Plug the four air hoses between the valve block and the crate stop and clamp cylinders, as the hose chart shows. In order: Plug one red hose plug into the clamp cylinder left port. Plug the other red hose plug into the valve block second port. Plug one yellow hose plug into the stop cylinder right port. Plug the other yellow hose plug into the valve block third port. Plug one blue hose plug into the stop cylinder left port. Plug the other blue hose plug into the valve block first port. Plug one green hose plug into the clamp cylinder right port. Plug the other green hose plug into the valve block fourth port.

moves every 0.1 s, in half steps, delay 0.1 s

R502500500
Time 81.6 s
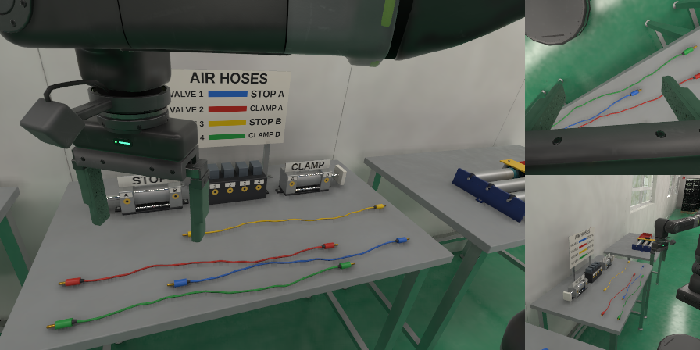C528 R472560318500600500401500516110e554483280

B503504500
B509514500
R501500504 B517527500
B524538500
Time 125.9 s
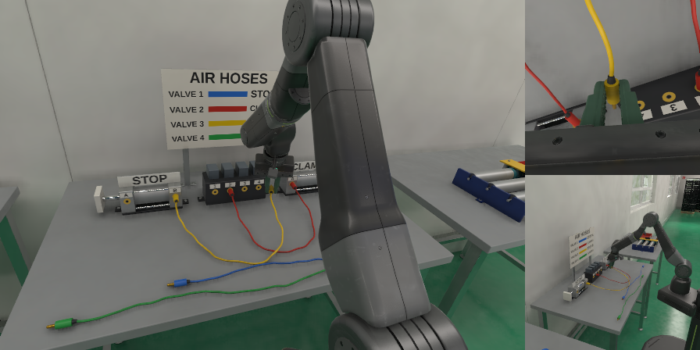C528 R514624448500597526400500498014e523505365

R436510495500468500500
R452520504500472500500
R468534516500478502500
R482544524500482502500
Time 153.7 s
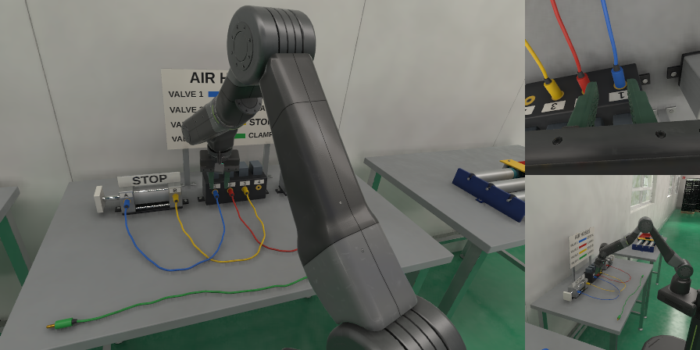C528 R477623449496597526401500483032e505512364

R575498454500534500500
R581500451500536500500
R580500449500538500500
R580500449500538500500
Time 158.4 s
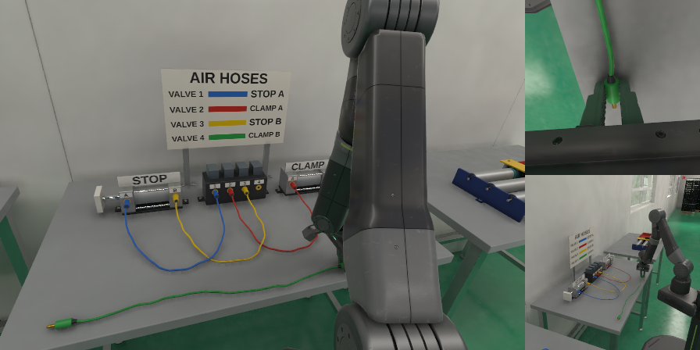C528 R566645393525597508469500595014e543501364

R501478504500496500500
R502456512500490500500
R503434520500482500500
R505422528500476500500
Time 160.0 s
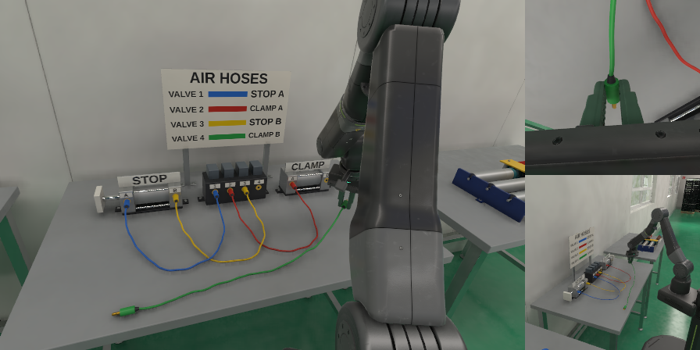C528 R572624436511597524409500541014e548499361

R510496567500464500500
R508498566502464500500
R508498566502464500500
R510498567500464500500
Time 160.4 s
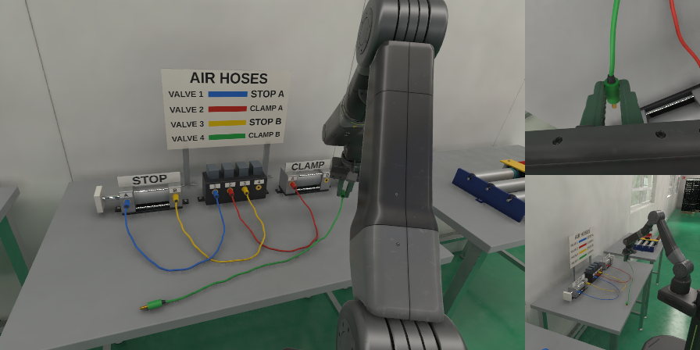C528 R574624451504597526401500515014e551505369

R508498568500464500500
R508500566500464500500
R505508562502466500500
R502520557502470500500
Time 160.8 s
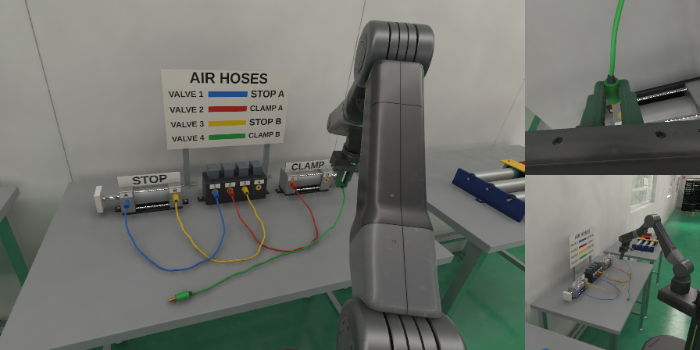C528 R576625467497597525401500487014e554514378

R494534548500476500500
R491544538500480500500
R489536528502488500500
R491520520502494502500
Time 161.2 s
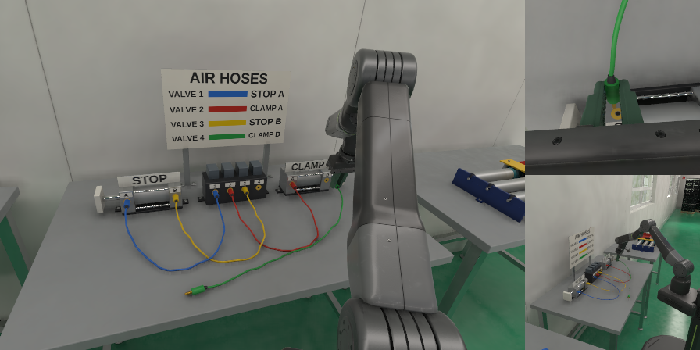C528 R574633477492597524405500470014e555525387

R495506509
hold
R500498498
hold
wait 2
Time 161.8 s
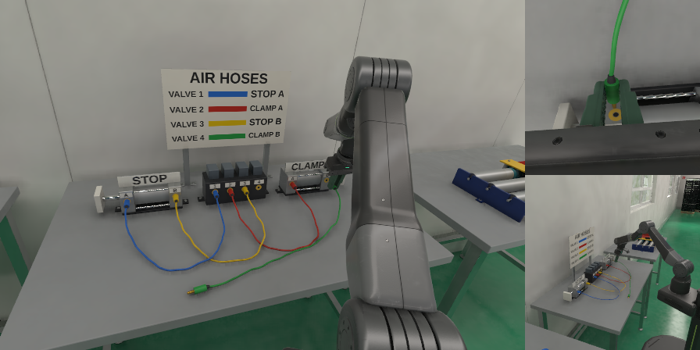C528 R573635479491597525405500468014e555528389

R499498504
R496498511
R494498513
R496496511
R495498509
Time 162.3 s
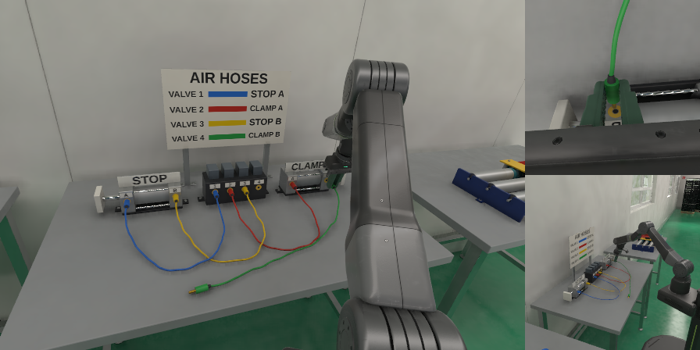C528 R573635481491597525405500468014e555530390

R496498511
R495498515
R493498519
R492496524
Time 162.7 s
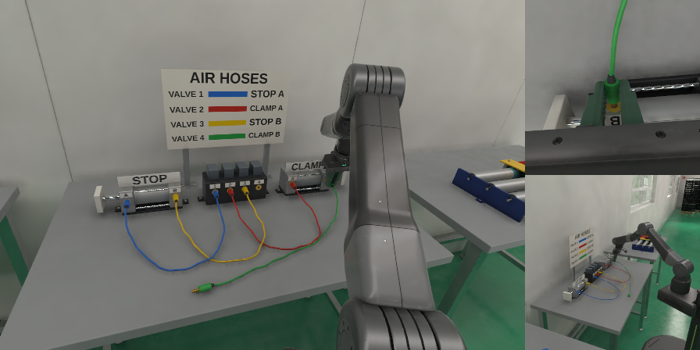C528 R572635484491597524405499468014e554532392

R492498524
R494498521
hold
R499498506
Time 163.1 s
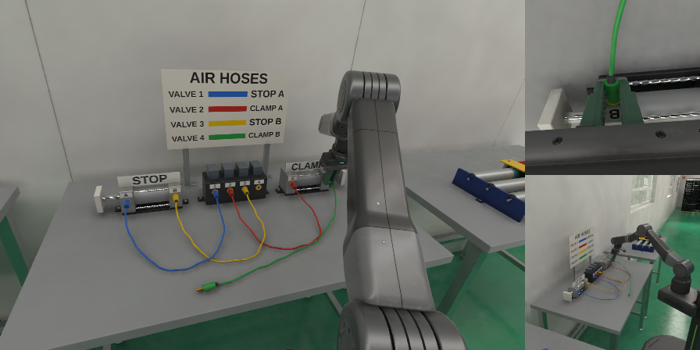C528 R571635486491597523405499468014e554535394

R502498500
R501498496
R501496496
R501496496
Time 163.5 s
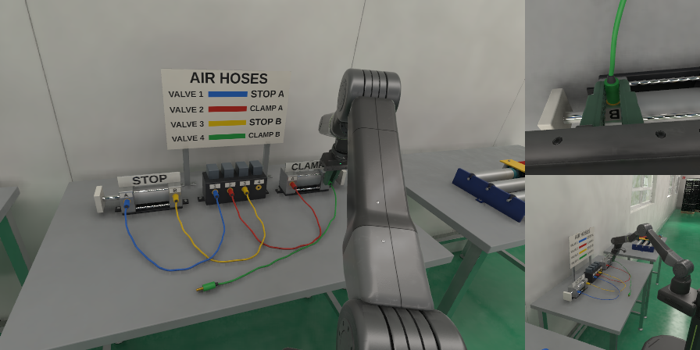C528 R571635486491597524405500468014e554534393

hold
hold
R501496496500500500518
hold
hold
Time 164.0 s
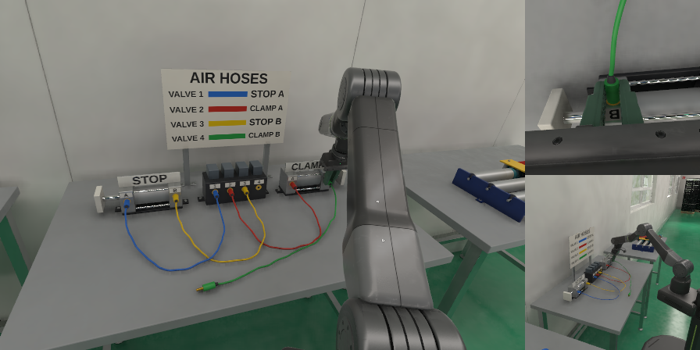C528 R571635486491597524405500468014e554533393

hold
hold
hold
R499488496500496500500
R501466492500492500500
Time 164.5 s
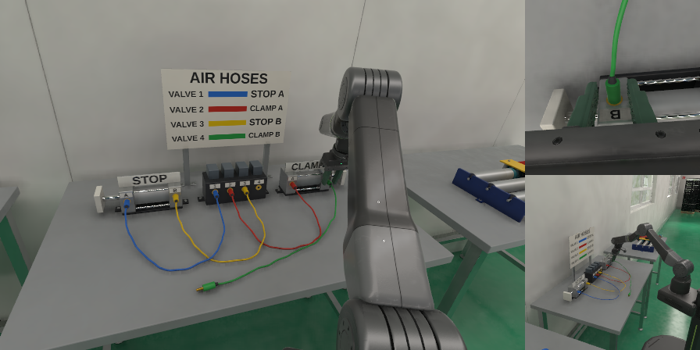C528 R571634486491597524405500468032e554533393

R499448484500486500500
R493442475500480500500
R481454461500476500500
R464472445500474500500
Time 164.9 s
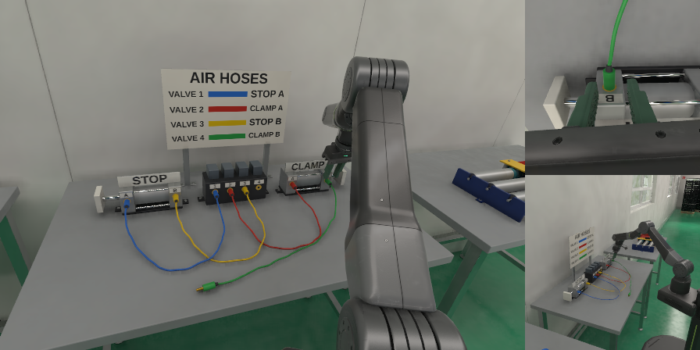C528 R570625483489597523409500458032e554527389

R447488432500470500500
R435496422500466500500
R430500415500464500500
R429500411500464500500
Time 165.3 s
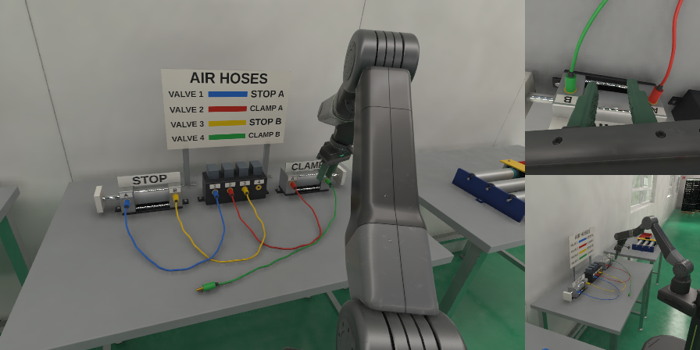C528 R560622469484596521421500439032e550516380

R429500411500464500500
R430500413498464500500
R432500413498464500500
R432500413500464500500
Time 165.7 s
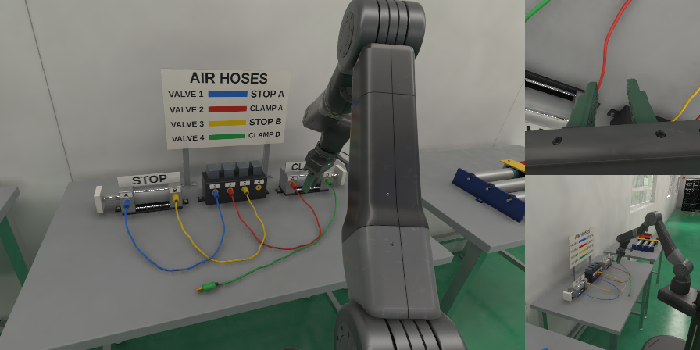C528 R544622450479597516441500419032e544506370

R432500413500464500500
R431500411498464500500
R431500411498464500500
R432500413500464500500
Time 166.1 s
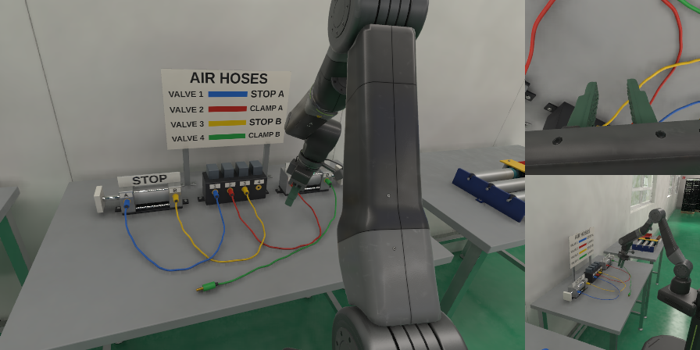C528 R528622431476597509465500406032e537499360

R432500413500464500500
R432500413498464500500
R434500412498464500500
R433500410500464502500
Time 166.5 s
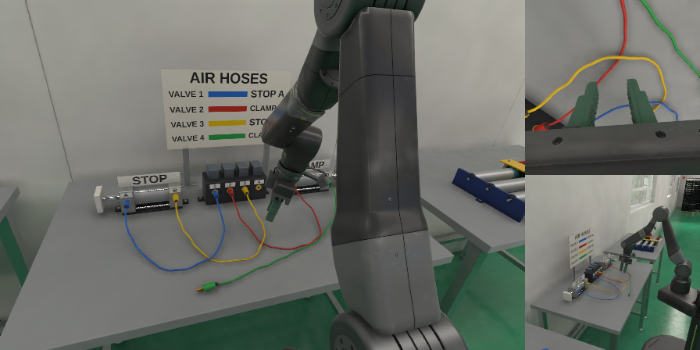C528 R513623412475597502493500400032e531494350

R433502410500464502500
R434502412498464500500
R434506412498464500500
R434512414500464500500
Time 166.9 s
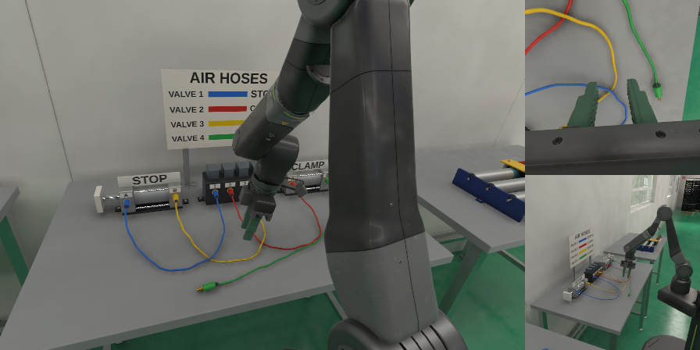C528 R497623392475597495520500402032e524491341

R439520417500464500500
R444528423498466502500
R452528437498472502500
R466520455500480500500
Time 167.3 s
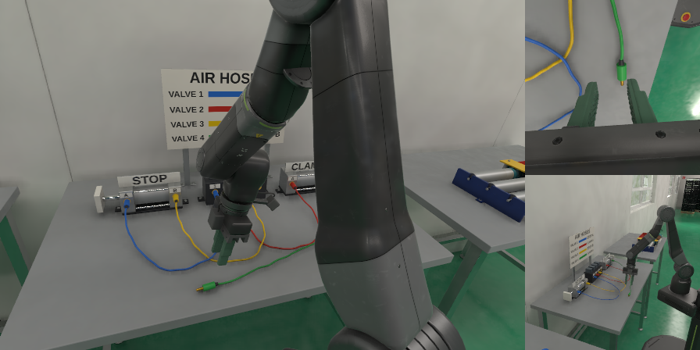C528 R483628374477597488546500411032e516492336

R481512473500490500500
R494506489498496502500
hold
hold
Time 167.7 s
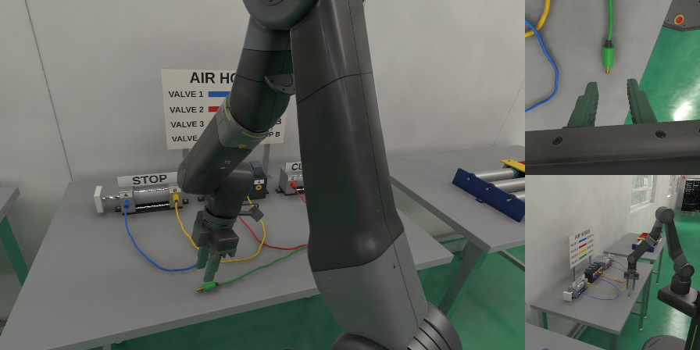C528 R478631367479597486555500416032e511493335

R502498500
R504502501500502500500
R507510503500508500500
R507518507500512500500
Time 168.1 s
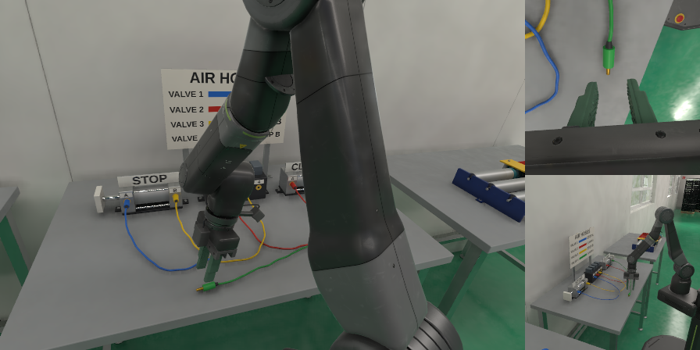C528 R478632368478597486554500416032e511493336

R508524509500514500500
R509530506500514500500
R507538505502512500500
R505540503
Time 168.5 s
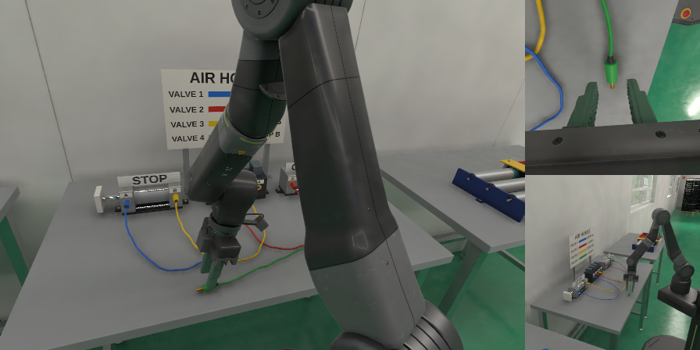C528 R480638370477597488545500411032e509496340

R502534502500502500500
R502522500
R504510497
hold
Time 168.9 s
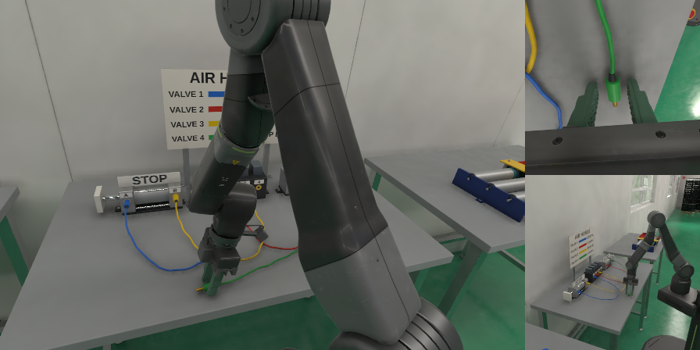C528 R480645370477597489543500410032e504500345

hold
R500498500500500500468
hold
hold
hold
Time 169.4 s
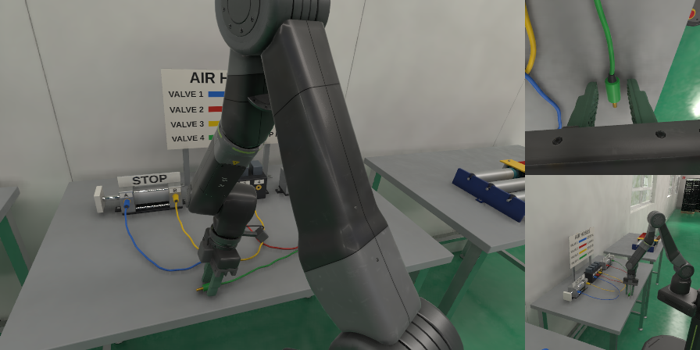C528 R480645370477597489543500410024e504500345

hold
hold
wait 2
R505480505500506500500
R506458511500512500500
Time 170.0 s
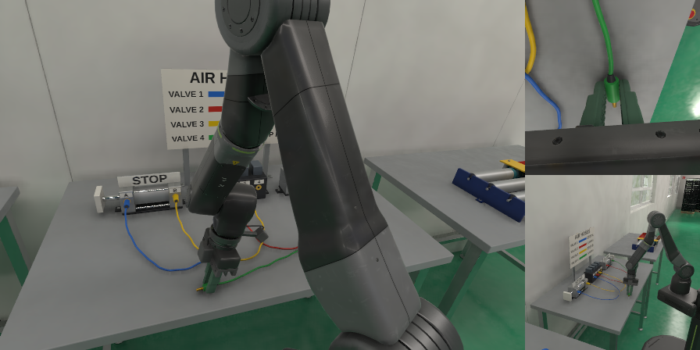C528 R480645370477597489543500410015e504500345

R509434519500518502500
R511420527500522500500
R515428536500526500500
R518446544500530500500
